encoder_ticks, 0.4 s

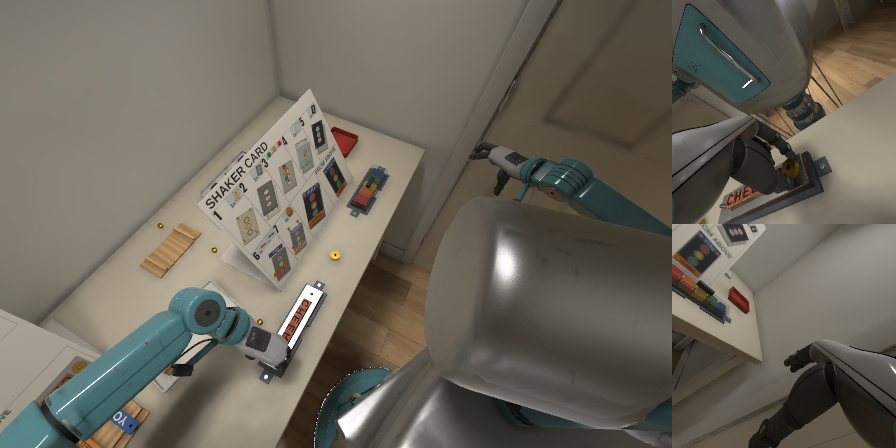R joints -48 56 55 130 40 -47 24, 398 -522 931, 29 -25 -92, 95 -7 32, 96, tips 15 -12 123, 21 106 124, 4 106 125. L joints 91 55 -103 120 113 -66 -82, 313 173 846, 0 0 -100, 73 68 0, 4, tips 4 -33 125, 25 -60 126, 7 -44 70. Torso joints 257. Base. Camera 167 146 1528, 43 -33 -84, -55 -83 4
1500,2684,2677,3527,2506,1518,2317,96,15,-12,123,21,106,124,4,106,125,3085,2669,871,3417,3333,1302,1116,4,4,-33,125,25,-60,126,7,-44,70,257,0,0,2048

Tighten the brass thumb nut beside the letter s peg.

1500,2684,2677,3527,2506,1518,2317,96,15,-12,123,21,106,124,4,106,125,3085,2669,871,3417,3333,1302,1115,4,-1,-32,124,31,-61,126,7,-44,70,257,0,0,2048
